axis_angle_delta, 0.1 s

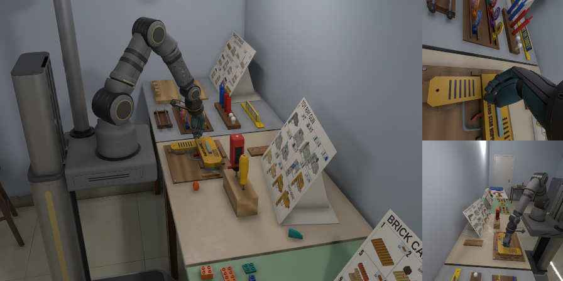R 367 257 77, -20 -21 -96, 68 67 -29, 3, tips 13 31 104, 20 46 105, 5 47 105. Base. Camera 91 -1343 901, 18 87 -46, 98 -21 -1

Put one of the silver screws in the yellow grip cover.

position: -6.0 1.2 -1.2; rotation: -0.71 0.70 0.00 4.0; gripper: 0.0; thumb: 0.0 0.2 -0.1; index: 0.0 -0.1 0.0; middle: 0.0 -0.1 -0.1
base: 0.0 0.0 0.0
